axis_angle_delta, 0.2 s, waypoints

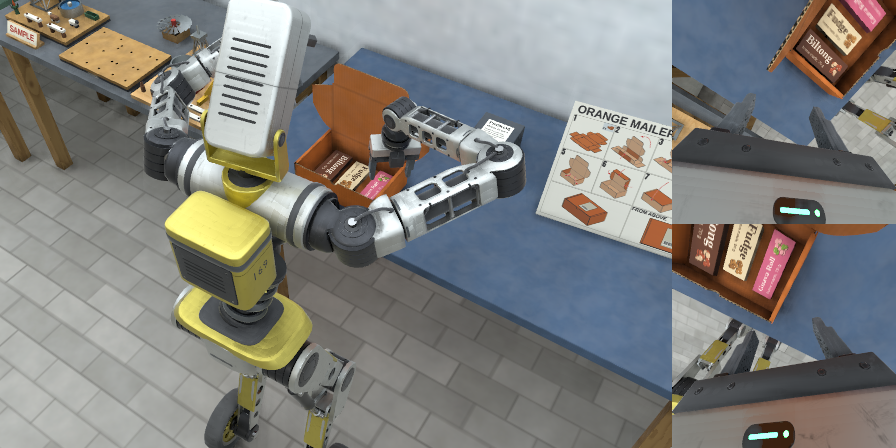R 416 -112 169, 11 12 -99, 60 -80 -3, 76. L 536 237 198, 8 -23 -97, -93 -36 1, 76. Base. Camera -628 -593 1285, 56 34 -75, 51 -86 -1

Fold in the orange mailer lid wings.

right position: 2.9 -3.8 1.8; rotation: 0.08 -0.16 0.98 11.7
left position: 0.0 0.0 0.0; rotation: 0.31 -0.39 0.87 0.1
